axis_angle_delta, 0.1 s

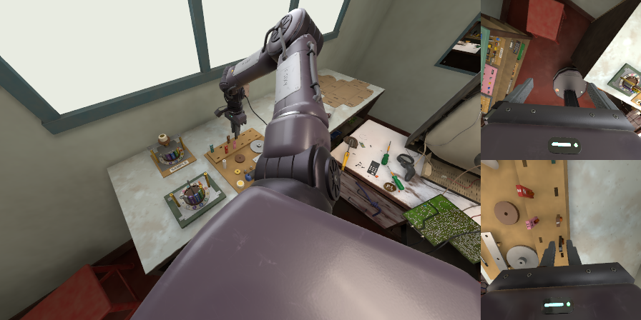R 393 -625 69, 0 1 -100, 92 -40 0, 22. L 495 179 335, 0 0 -100, 0 -100 0, 110. Base. Head -63 50. Camera 90 -71 612, 28 -57 -77, -89 -45 0

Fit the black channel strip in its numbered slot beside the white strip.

right position: -0.1 0.0 -0.1; rotation: -0.93 -0.36 -0.02 0.3; gripper: 0.0
left position: 0.0 0.0 0.0; rotation: -0.67 -0.74 0.05 0.1
base: 0.0 0.0 0.0
head: 0.1 0.0
